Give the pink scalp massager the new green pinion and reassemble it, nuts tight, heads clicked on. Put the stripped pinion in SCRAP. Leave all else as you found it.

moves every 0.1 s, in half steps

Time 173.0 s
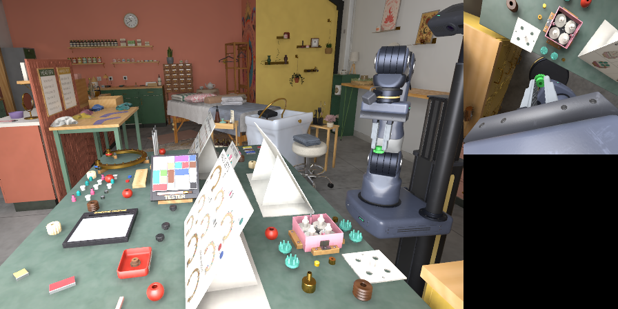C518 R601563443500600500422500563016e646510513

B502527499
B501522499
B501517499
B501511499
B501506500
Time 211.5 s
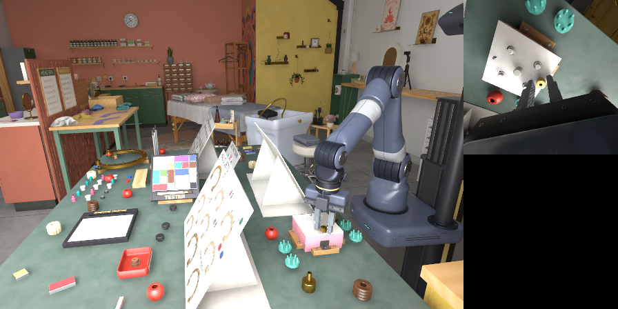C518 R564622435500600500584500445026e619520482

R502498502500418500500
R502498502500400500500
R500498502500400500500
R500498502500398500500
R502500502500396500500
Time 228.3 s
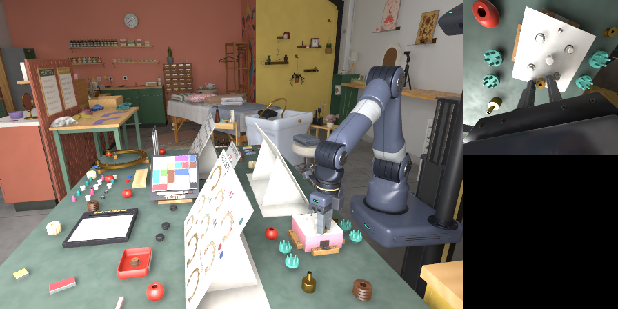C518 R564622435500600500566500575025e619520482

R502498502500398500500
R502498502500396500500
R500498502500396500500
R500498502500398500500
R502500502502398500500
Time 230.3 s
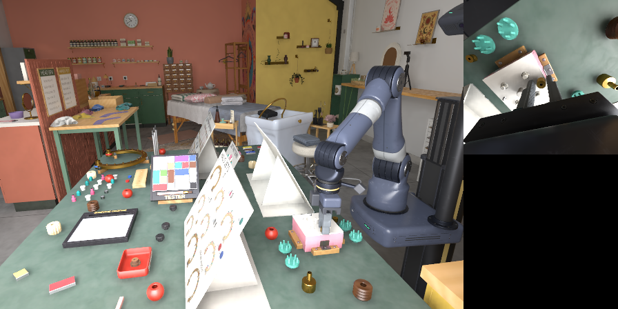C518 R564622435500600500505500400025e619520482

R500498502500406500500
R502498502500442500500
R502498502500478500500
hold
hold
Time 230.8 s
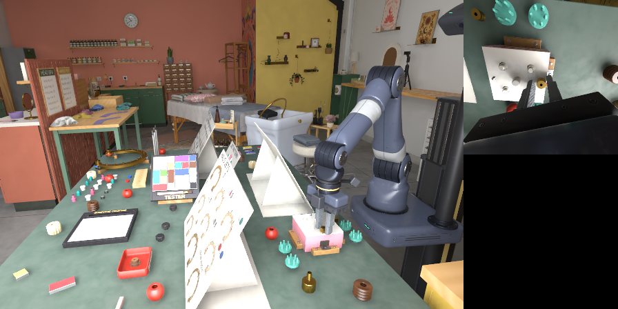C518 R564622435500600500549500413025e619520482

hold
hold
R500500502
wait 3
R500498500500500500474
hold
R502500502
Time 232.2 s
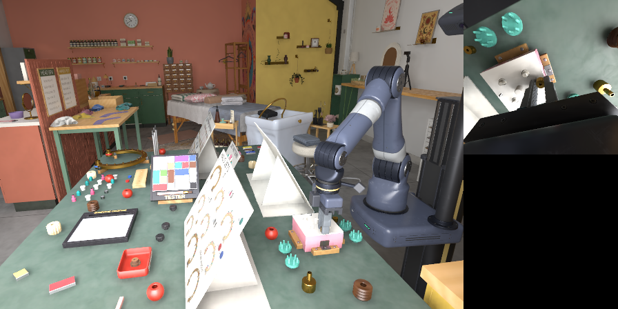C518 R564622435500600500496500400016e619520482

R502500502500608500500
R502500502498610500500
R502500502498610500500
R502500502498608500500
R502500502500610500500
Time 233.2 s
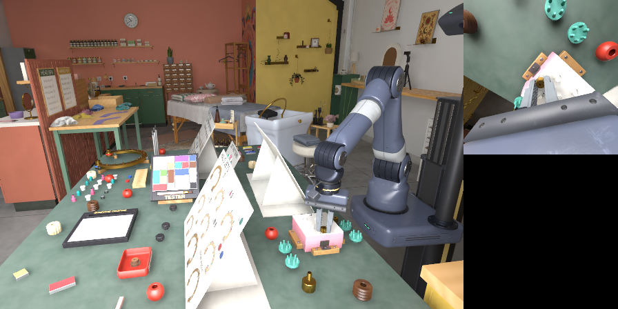C518 R564622435500600500410500543016e619520482

R500500502500608500500
R500500502500608502500
R500500502500608502500
R500500502500608500500
R500500502498608500500
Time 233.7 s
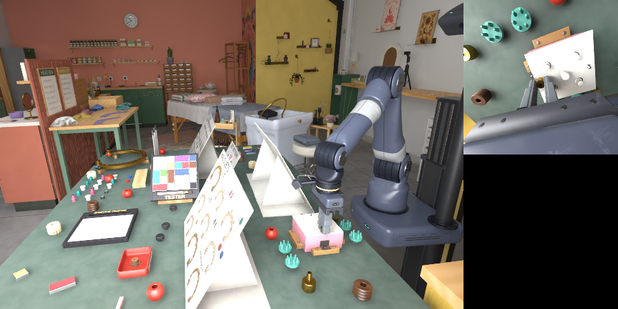C518 R564622435501600500491500600016e619520482

R498500502500610502500
R498500504500608502500
R500500504498610502500
R502500502498612500500
R502498502500610500500
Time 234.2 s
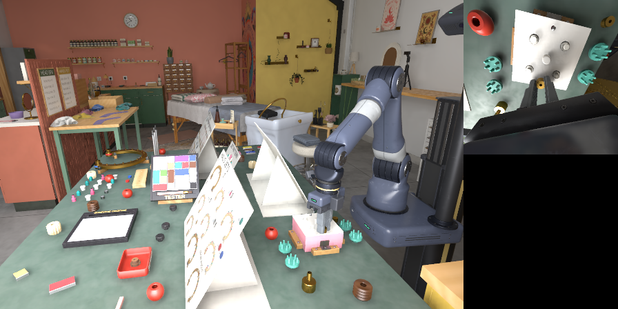C518 R564622435500600500581500559017e619520482

R500498502500610500500
R500498502498610500500
R500498502498612502500
R500498500500610502500
R500498500500584502500
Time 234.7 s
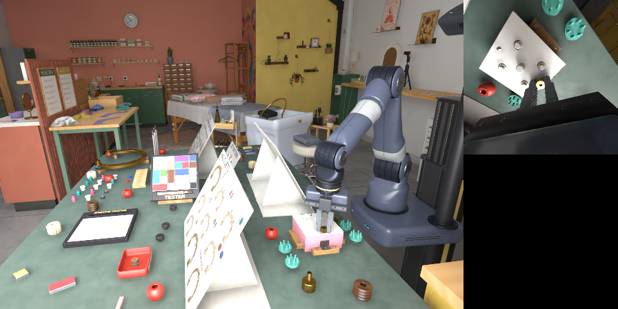C518 R564622435500600500589500454017e619520482

R500500502500542500500
hold
hold
R500498502500502502510
R500498502500502502509
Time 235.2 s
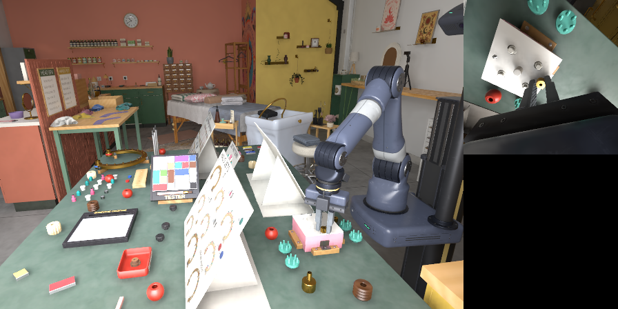C518 R564622435500600500583500444024e619520482

hold
R500500502500500500500
R500500502500494500500
R502498502500462500500
R502498502500426500500
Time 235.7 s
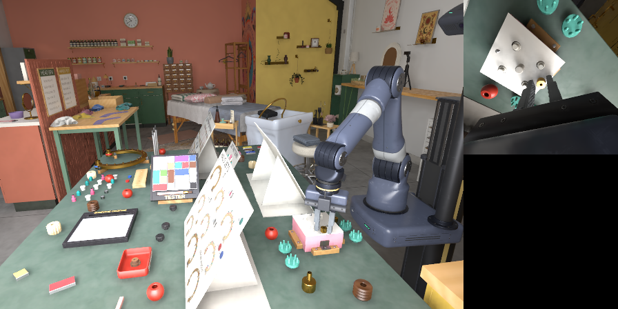C518 R564622435500600500592500461025e619520482

R502498502500410500500
R500500502500408500500
R500498502500408500500
R502498502500410500500
R502498502500410500500
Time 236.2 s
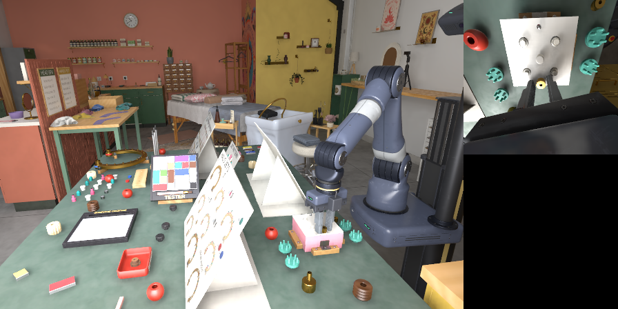C518 R564622435500600500589500546025e619519482

R502496502500416500500
R503474506500446500500
R507456513500476500500
R517466528500480500500
R526488543500472500500
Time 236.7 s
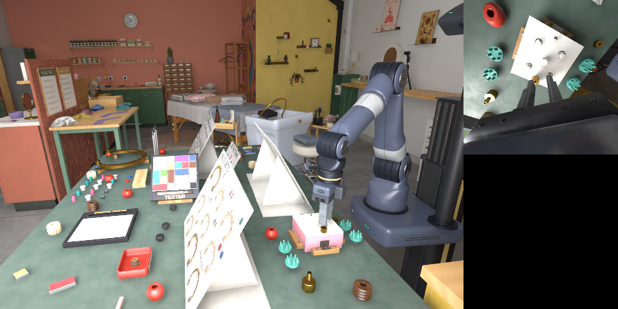C518 R566616439500600499562501578025e623517486

R531498550500468500500
R531498550500466500500
R531500550502466500500
R531500550502466498500
R531500550500466498500
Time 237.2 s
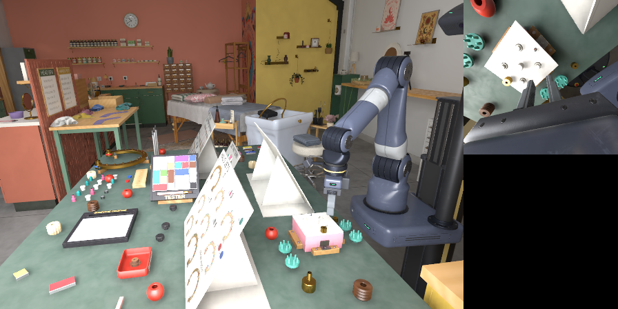C518 R575616452500600500533500594025e631512495

R531498550500468500500
R531498550500468500500
R531500552500466500500
R529502549500466500500
R529506549502468500500
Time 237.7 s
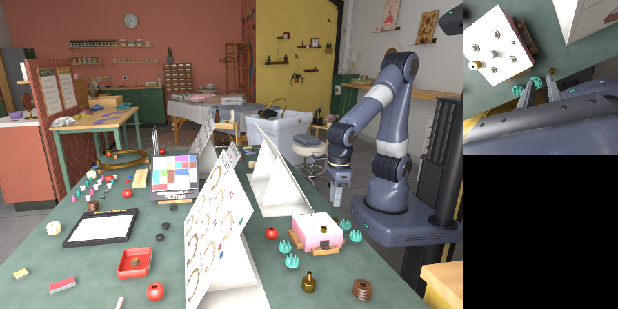C518 R582616464500600499505501600025e641510504

R528528543502470500500
R522552535500476500500
R512560521500486500500
R503554508
R500532502
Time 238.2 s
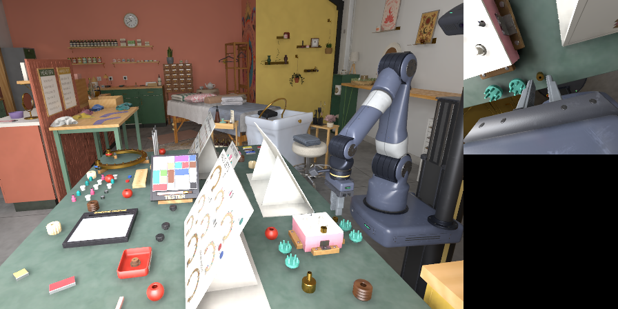C518 R587629472500600500487500599025e639510503

hold
hold
hold
R500500500
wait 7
R500500500
hold
hold
hold
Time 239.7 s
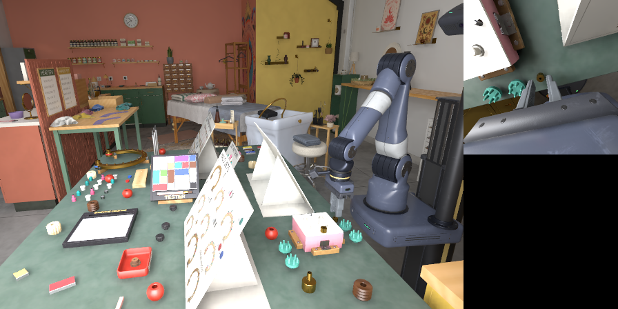C518 R587630472500600500487500599025e638510502

R500514500
R498528500500500498500
R500532500
R500526502
R500514502
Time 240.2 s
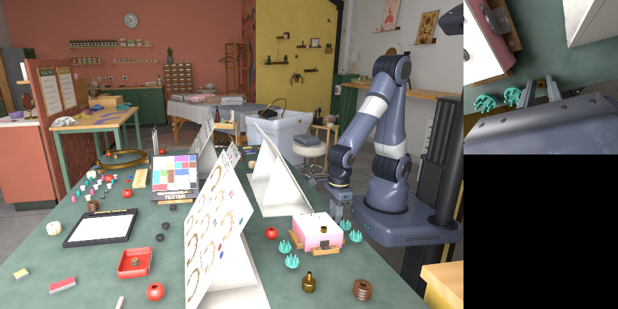C518 R587637472501600500487500599025e632512499

hold
hold
R502500500500500500474
hold
hold
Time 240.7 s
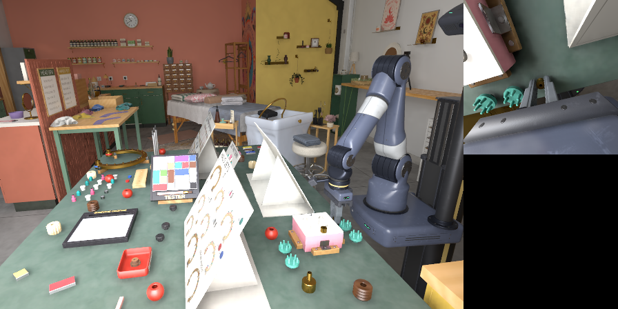C518 R587637472501600500487500599017e632512499

R500498502
R500494502
R500468502
R500438500
R496416500500494502500
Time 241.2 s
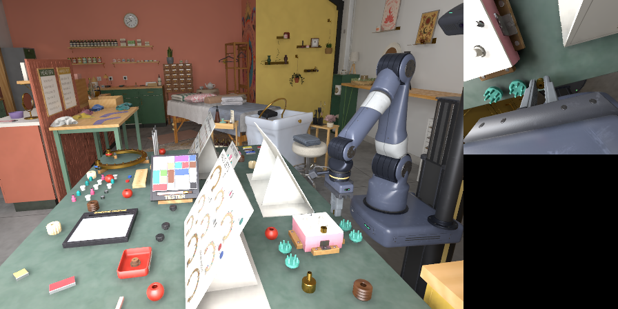C518 R586628471501600500487500599016e637510502

R492414497500488500500
R483434492500478500500
R473466487500470500500
R469486485500464498500
R471496485500464500500
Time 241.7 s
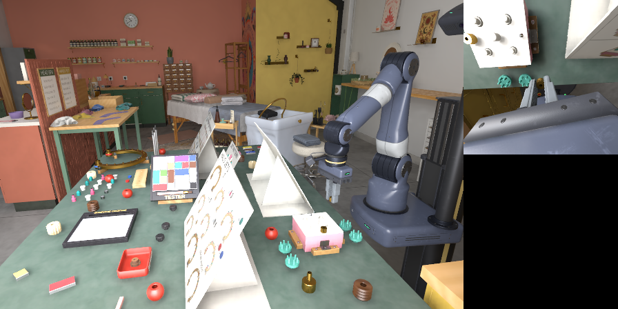C518 R580615468501600500461500592016e642510505

R471500487500464500500
R469498487500464500500
R471500485500466500500
R471500485500464502500
R471498487500464502500
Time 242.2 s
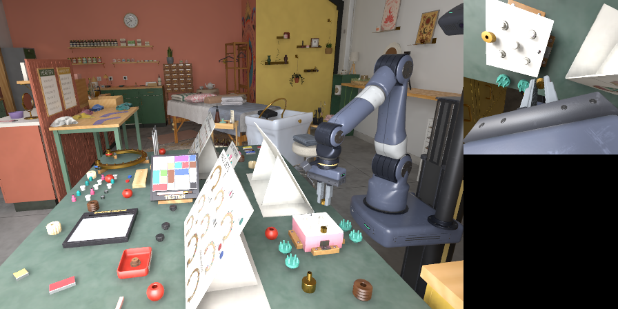C518 R573616464500600500435500576016e635511500

R471498487500464500500
R471500485500464500500
R471500485500464500500
R471500487500466500500
R471502487500466500500
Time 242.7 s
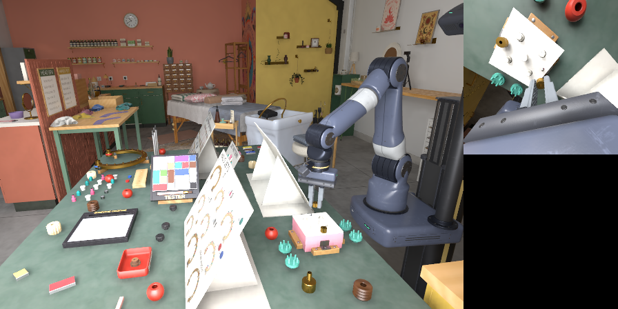C518 R564616460501600500411500547016e628513496

R477510490500472502500
R483516492500478502500
R492510495500488500500
R498502500
hold
hold
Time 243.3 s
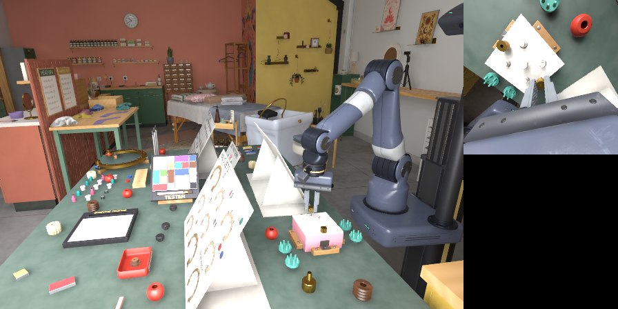C518 R561618458500600501406500534016e623515494

hold
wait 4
R502508502
R502516502
R502518502
R502514502
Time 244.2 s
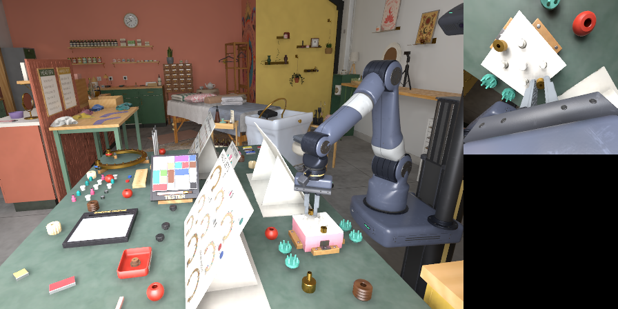C518 R561622458500600500406500534016e622515493

R500508502
hold
hold
R500502502500544500500
R500502502498588500500
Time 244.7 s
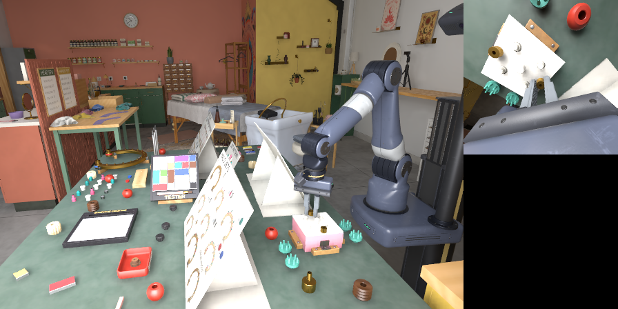C518 R561622458500600501411500546016e622516493

R500502502498604500500
R500502502500608500500
R500502502500608500500
R500502502498606502500
R500502502498608502500
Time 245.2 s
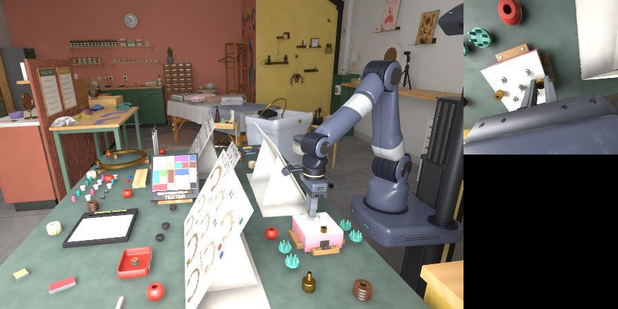C518 R561622458500600500501500600016e622516493

R500502502500608500500
R500502500500606500500
R500502500500606502500
R500502500498606502500
R498502500498606502500
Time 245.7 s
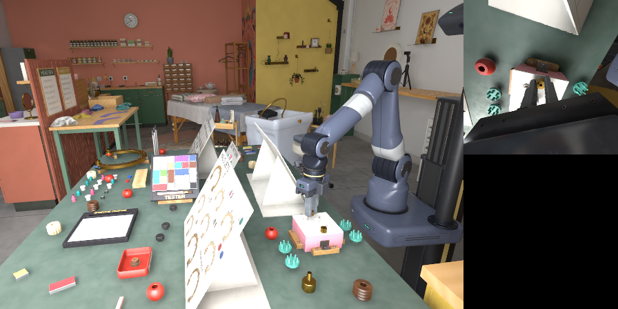C518 R561622458500600500579500561016e622516493

R498502500500606502500
R498502500500608502500
R498502500498606502500
R498502500500606502500
R498502502500608502500
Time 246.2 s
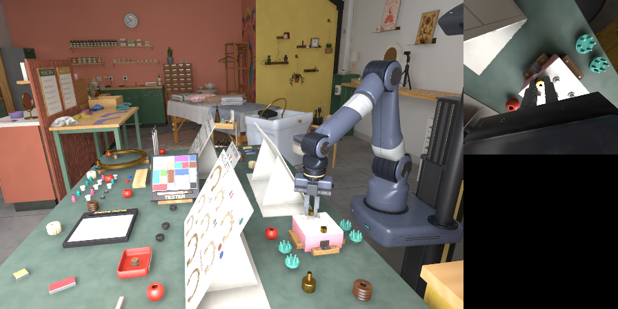C518 R561622458500600500590500457016e622516493

R498502502500602502500
R498502502500562502500
hold
R498502502500504502500
hold
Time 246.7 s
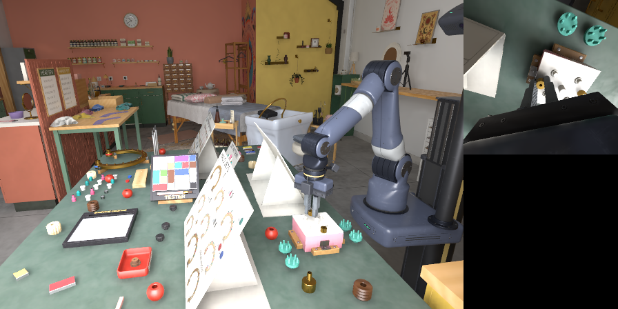C518 R561622458500600500568500426016e622516493

R498502502500500502510
hold
hold
hold
R500498500500494500500
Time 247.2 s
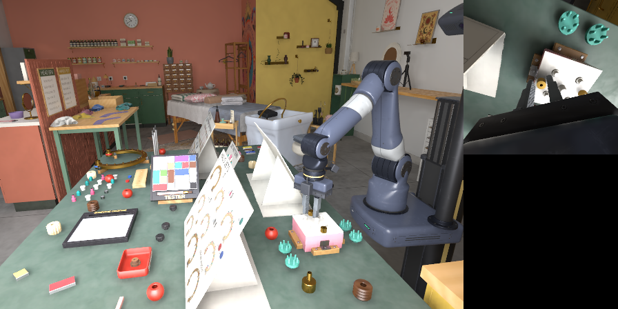C518 R561622458500600500568500427026e622516493

R500498500500454500500
R502500502500412500500
R502498502500396500500
R502498502500390500500
R500498500500392500500
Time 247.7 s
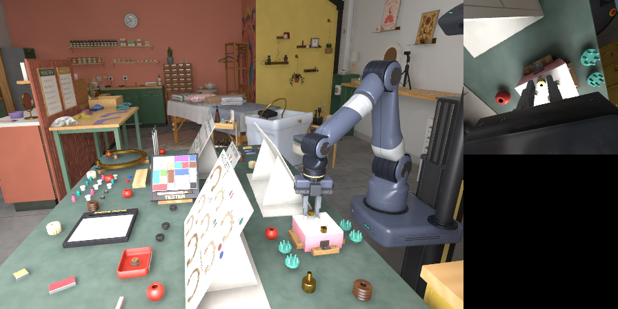C518 R561622458500600500600500493026e622516493

R500498500500392500500
R502500502500390500500
R502500502500390500500
R502498502500392500500
R502498502500390500500
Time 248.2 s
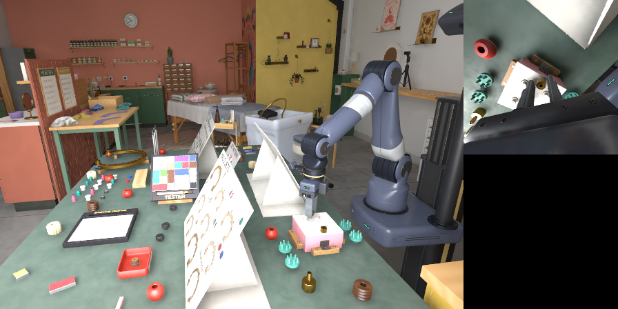C518 R561622458500600499547501588026e622516493

R502498502500390500500
R500498502502392500500
R500498502502392500500
R502500500500390500500
R502500500500392500500
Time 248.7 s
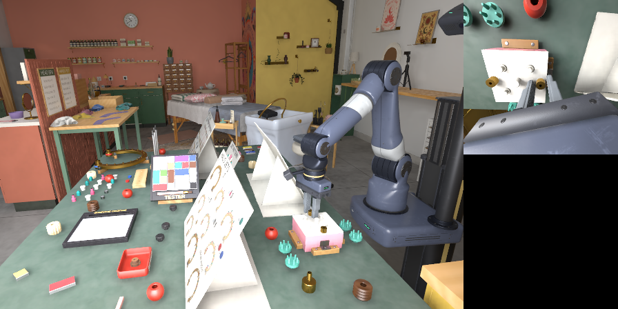C518 R561622458500600500448500585026e622516493

R500498502500392500500
R500498502502390500500
R500498502502390500500
R502498500500392500500
R502498502500390500500
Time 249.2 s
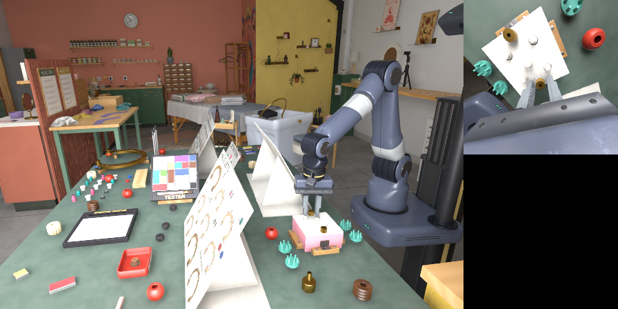C518 R561622458500600500400500497026e622516493

R500498502500390500500
R500500502502390500500
R502500502502392500500
R502498500500390500500
R500498502500392500500
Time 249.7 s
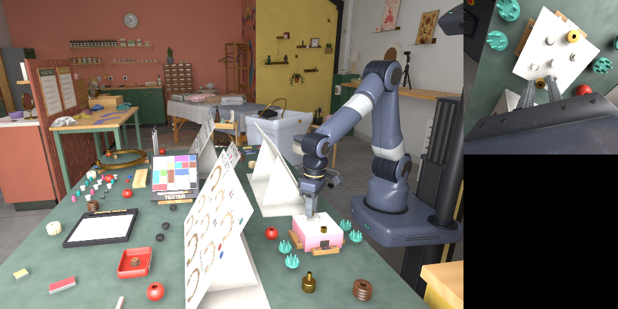C518 R561622458500600500453500412026e622516493

R500498502500392500500
R502498502500392500500
R502498502500396500500
R500500502500436500500
R500500500500480500500
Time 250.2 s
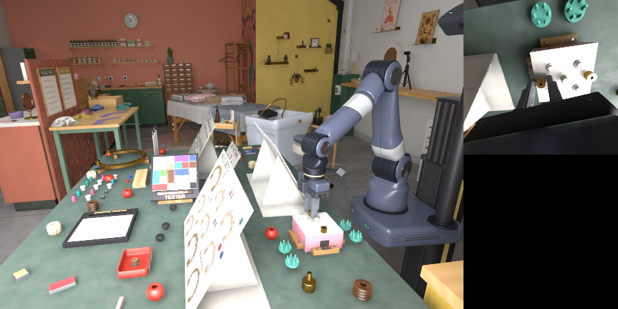C518 R561622458500600500528500404026e622516493

R502498500500496500500
R502498502
hold
R500500502500500500474
hold
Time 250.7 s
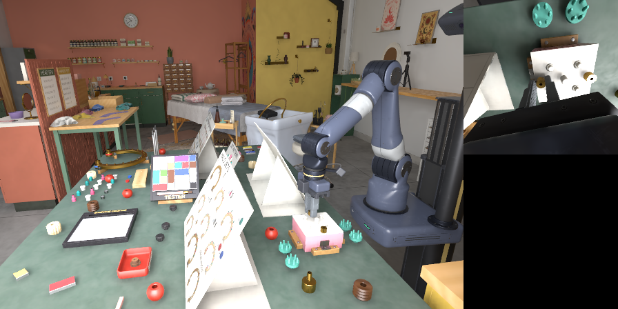C518 R561622458500600500530500405017e622516493

hold
hold
R502498502500508500500
R502498502500548500500
R502498502500588500500
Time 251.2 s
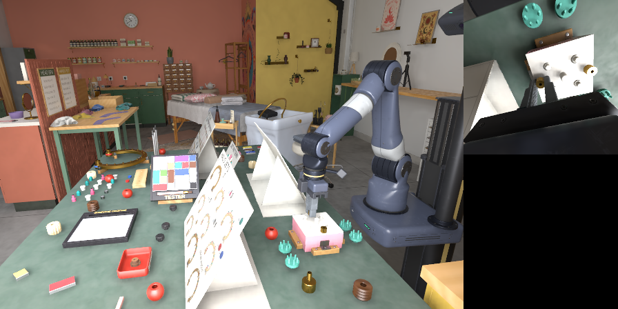C518 R561622458500600500505500400016e622516493

R502498502500606500500
R502498502500608500500
R502498502500608500500
R500498500498610500500
R500498500498612502500
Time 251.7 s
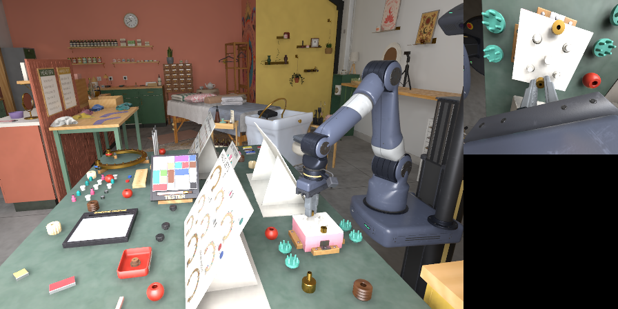C518 R561622458500600501417501444016e622516493

R500498500500608502500
R500498500498610500500
R500498500498610502500
R500498500500608502500
R498498500500612502500
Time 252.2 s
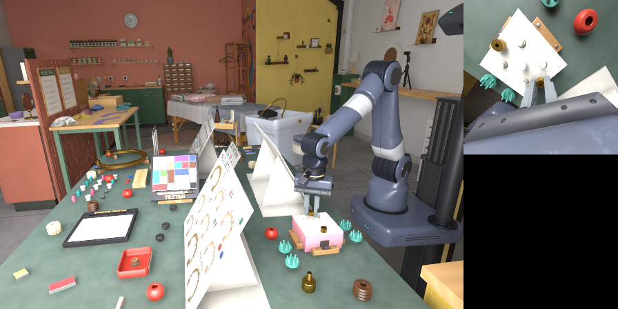C518 R561622458501600501410500544016e622516493

R498498500498608502500
R498498500498610502500
R498498500500610502500
R498498500500610502500
R498498500500608502500
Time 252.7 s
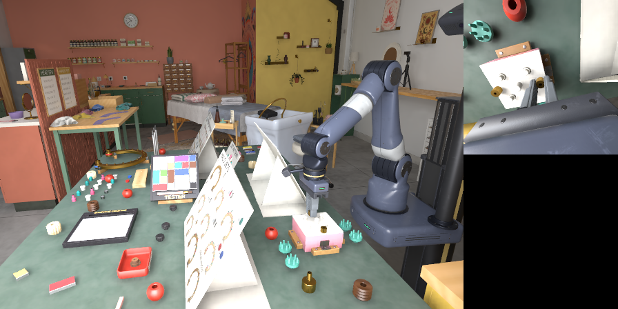C518 R561622458501600500493500600016e622516493

R496498502500610502500
R496498502500608502500
R496498502500610502500
R498498502500610502500
R498498502500610502500
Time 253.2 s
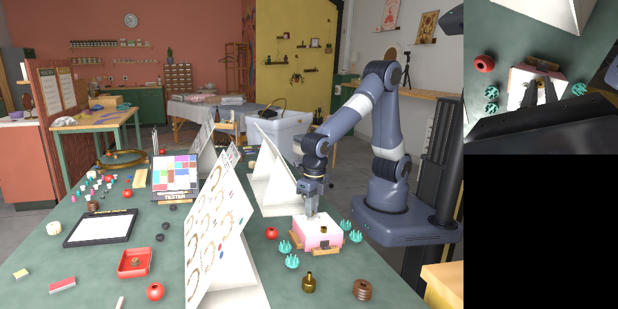C518 R561622458501600499582500557016e622516493

R498498504500610502500
R498498504500610502500
R498498504500610502500
R498498504500610502500
R500498504500610502500
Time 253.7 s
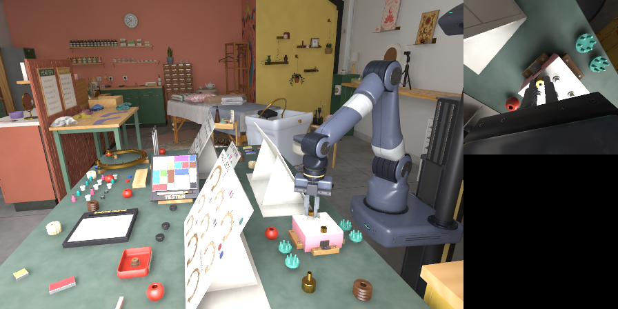C518 R561622458500600499590500456016e622516493

R500498504500602502500
R500498504500562500500
R500498504500522500500
hold
hold
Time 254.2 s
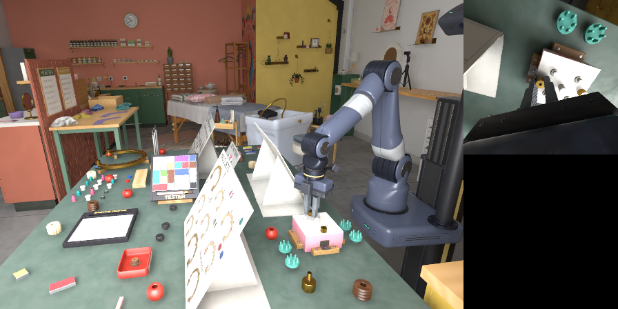C518 R561622458500600500567500426016e622516493

R500498502502498500510
hold
R502500502500500500500
hold
R502498502500492500500
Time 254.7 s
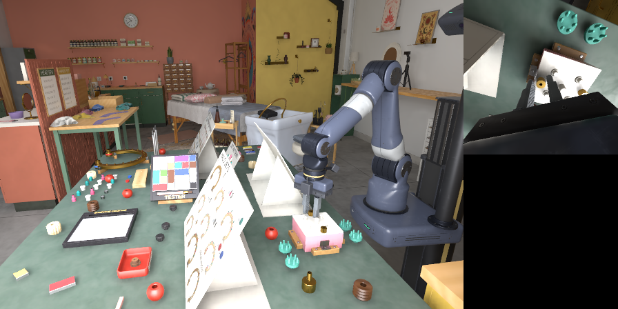C518 R561622458500600500567500426026e622516493

R502498502500456500500
R500498502500418500500
R500500502500402500500
R502500502500400500500
R502500502500396500500
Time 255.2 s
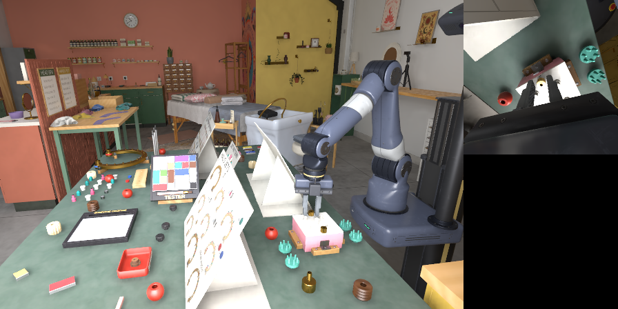C518 R561622458500600500600500498026e622516493

R500498500500398500500
R500498500500398500500
R502498502500398500500
R502500502500398500500
R502500502500398500500
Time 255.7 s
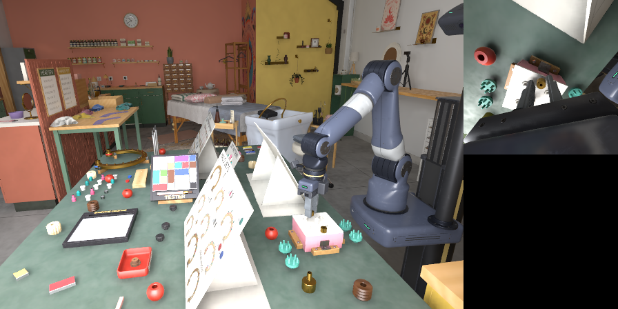C518 R561622458500600499558501581026e622516493

R502498502502396500500
R502498502502396500500
R500500500500398498500
R500500500500398498500
R500498502500398500500
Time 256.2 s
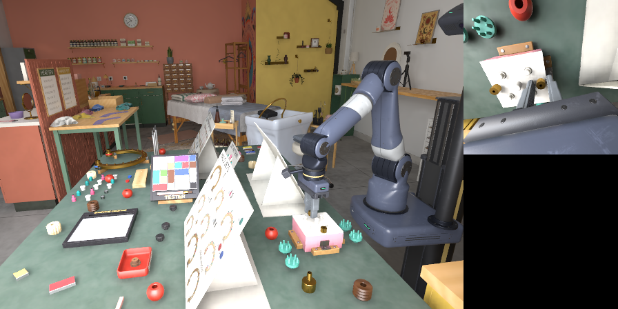C518 R561622458501600500465500594026e622516493

R502498502500398500500
R502498502500398500500
R500498502500396500500
R500498502500398500500
R500500500500398500500
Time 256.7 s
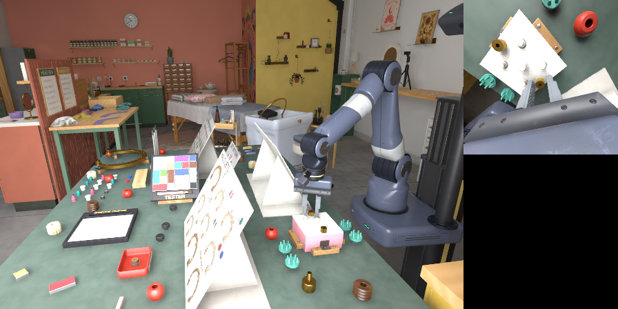C518 R561622458501600500406501533026e622516493

R502500500500396500500
R502500502500398500500
R500498502500398500500
R500498502500398500500
R502498502500396500500
